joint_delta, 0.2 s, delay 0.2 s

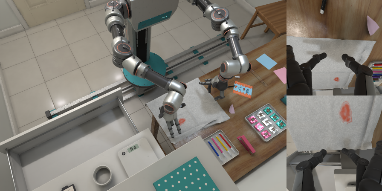R joints 97 22 -104 55 103 -87 30, 743 -287 816, -6 0 -100, 100 2 -6, 40, tips 0 -30 145, 23 103 129, 0 28 147, -23 103 129. L joints 95 1 -113 28 -63 78 22, 745 48 818, 6 -11 -99, 100 -1 6, 40, tips 0 30 145, 23 -102 129, 0 -28 147, -23 -100 131. Torso joints 528. Base. Camera 1056 -612 1857, -43 24 -87, 48 88 1

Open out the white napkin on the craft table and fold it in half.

R500500500500500500500499t500500500i500500500m500500501r500500500 L499508504510504497518500t500500500i500500500m500500500r500497497 B500500500
